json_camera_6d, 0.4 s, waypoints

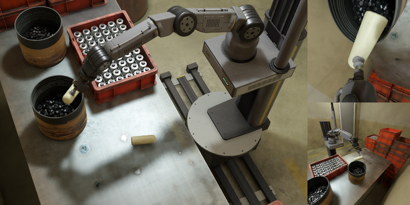R -313 -33 1748, -59 63 50, 76 23 61, 0. Base. Camera 1734, 4 -55 -83
{"arm": {"position": [-0.313, -0.033, 1.748], "rotation": [-0.273, -0.743, 0.611, 0.757, 0.226, 0.613], "gripper": 0.000}, "base": [0.000, 0.000, 0.000]}

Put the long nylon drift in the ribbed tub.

{"arm": {"position": [-0.312, -0.033, 1.747], "rotation": [-0.272, -0.745, 0.609, 0.757, 0.225, 0.614], "gripper": 0.000}, "base": [0.000, -0.051, 0.000]}
